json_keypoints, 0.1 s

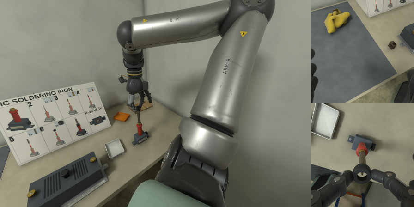R 339 -458 225, 1 -1 -100, -7 -100 1, 21, tips 0 -21 144, 23 78 145, 0 18 146, -23 78 145. L 568 256 268, 42 -62 -67, -84 -53 -4, 126, tips 0 76 145, 23 -74 147, 0 -74 147, -23 -74 147. Base. Head -67 31. Camera 89 -83 510, 34 -79 -52, -92 -40 0
{"right": {"points": [337.9, -457.0, 344.5, 340.6, -437.1, 224.4, 337.5, -478.3, 224.6], "thumb": [0.0, -20.7, 144.4], "index": [23.0, 77.7, 145.4], "middle": [0.0, 18.4, 145.9], "ring": [-23.0, 77.9, 145.4]}, "left": {"points": [517.5, 330.4, 347.5, 506.3, 217.4, 264.9, 629.7, 295.4, 270.5], "thumb": [0.0, 75.8, 144.9], "index": [23.0, -74.1, 146.5], "middle": [0.0, -74.1, 146.5], "ring": [-23.0, -74.1, 146.5]}, "base": [0.0, 0.0, 0.000], "head": [-1.163, 0.542]}

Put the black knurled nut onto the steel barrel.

{"right": {"points": [337.9, -457.5, 335.8, 340.2, -444.8, 215.8, 338.2, -471.7, 215.9], "thumb": [0.0, -12.3, 141.7], "index": [23.0, 77.6, 145.4], "middle": [0.0, 6.8, 141.8], "ring": [-23.0, 77.9, 145.5]}, "left": {"points": [517.3, 330.3, 347.6, 506.2, 217.3, 264.9, 629.5, 295.3, 270.7]}}
